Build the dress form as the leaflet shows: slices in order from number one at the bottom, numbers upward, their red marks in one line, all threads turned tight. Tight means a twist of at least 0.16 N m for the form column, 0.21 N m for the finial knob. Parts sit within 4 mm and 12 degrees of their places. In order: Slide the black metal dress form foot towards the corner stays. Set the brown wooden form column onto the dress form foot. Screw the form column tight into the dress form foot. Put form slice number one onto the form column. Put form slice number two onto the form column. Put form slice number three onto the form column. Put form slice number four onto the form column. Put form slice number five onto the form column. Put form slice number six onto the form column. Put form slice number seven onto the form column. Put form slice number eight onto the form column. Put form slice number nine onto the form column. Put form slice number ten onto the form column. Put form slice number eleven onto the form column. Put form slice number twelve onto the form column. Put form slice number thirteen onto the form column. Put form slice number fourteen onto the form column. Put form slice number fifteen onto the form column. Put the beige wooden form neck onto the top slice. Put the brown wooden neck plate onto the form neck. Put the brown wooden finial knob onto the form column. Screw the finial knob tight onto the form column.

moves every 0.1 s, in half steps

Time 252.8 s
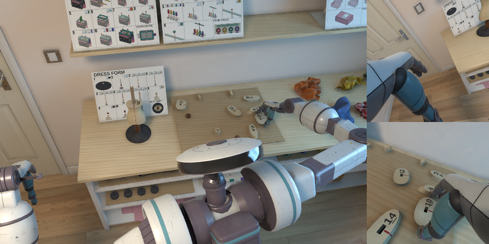C547 R622831569470595494478499598057t522511653i522622655m508555593e687744446 L355763409500600500538500407119t522514652i530370654m506370654e384791311

hold
Rt500502500
Rt500502500
Rt500502500
Rt500502500
hold
Rt500502500
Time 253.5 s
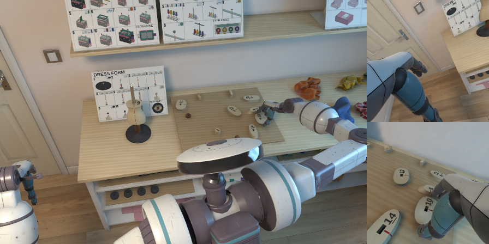C547 R622831569470595494478499598054t522515654i522622655m508555593e687744446 L355763409500600500538500407119t522514652i530370654m506370654e384791311

Rt499500500i500499501
Rt500506500i500493502m501500497
R500498500t500511499i500487503m501499496
Rt501512499i500488503m500500496
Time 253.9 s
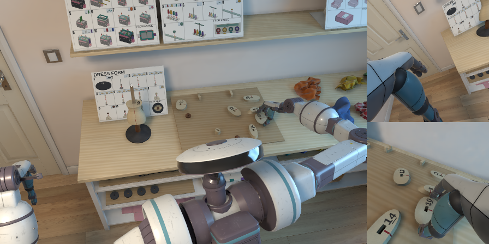C547 R622831569470595494478499598051t522516654i521620656m509554590e687744446 L355763409500600500538500407119t522514652i530370654m506370654e384791311

Ri500488502m500500496
Rt500512499m500500496
Rm500500496
R501502498498502499500i500491502m500500496
